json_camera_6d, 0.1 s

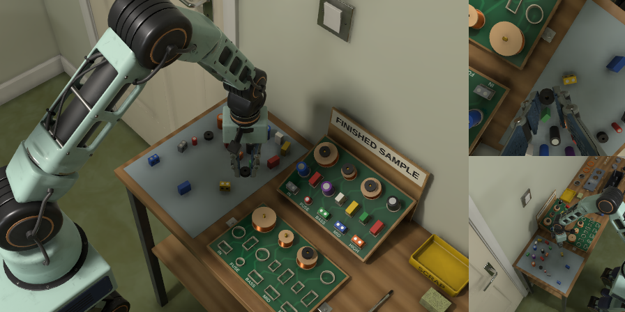R 26 28 1333, 2 63 78, -100 0 2, 24. Base. Camera 1131, -1 -63 -77
{"arm": {"position": [0.026, 0.028, 1.333], "rotation": [-0.015, 0.777, -0.630, -1.000, -0.001, 0.023], "gripper": 0.024}, "base": [0.000, 0.000, 0.000]}

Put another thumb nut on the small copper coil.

{"arm": {"position": [0.040, 0.045, 1.316], "rotation": [0.335, 0.724, -0.602, -0.942, 0.266, -0.205], "gripper": 0.000}, "base": [0.000, 0.000, 0.000]}
